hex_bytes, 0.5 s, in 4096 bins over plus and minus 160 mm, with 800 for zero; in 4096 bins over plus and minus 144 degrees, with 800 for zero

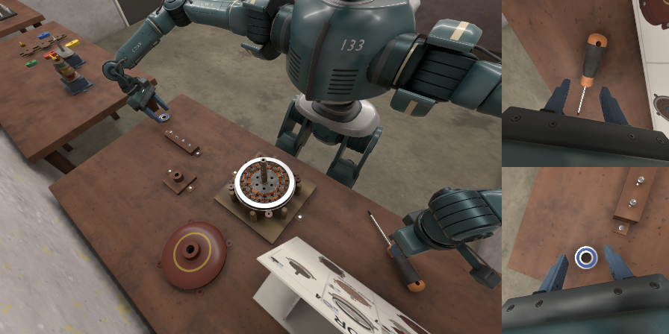R -397 593 684, 46 89 -8, -17 0 -99, 60. L 304 547 142, 11 99 5, -96 12 -25, 50. Base. Camera 623, -7 82 57, 100 8 0

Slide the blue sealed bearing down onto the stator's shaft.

7CF800865800800800D0A8008008008008008008B3800800800
